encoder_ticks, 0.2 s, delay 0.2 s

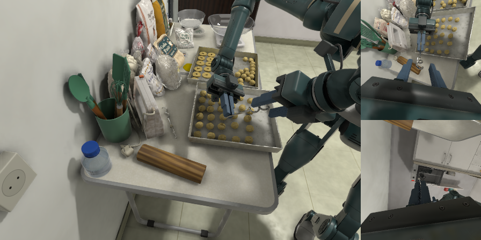R joints 56 103 -100 119 -145 -41 3, 367 -323 895, 70 71 -10, -68 60 -43, 4. L joints 89 -2 -78 83 -83 62 -65, 386 -226 996, -9 -65 -75, -56 66 -50, 44. Torso joints 317. Camera 771 -107 1323, -48 -49 -73, -73 69 1
2687,3218,913,3402,401,1585,2078,4,3060,2028,1163,2998,1109,2755,1312,44,317

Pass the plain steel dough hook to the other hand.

2687,3219,913,3401,401,1585,2078,0,3027,1970,1126,2946,1074,2713,1306,44,317
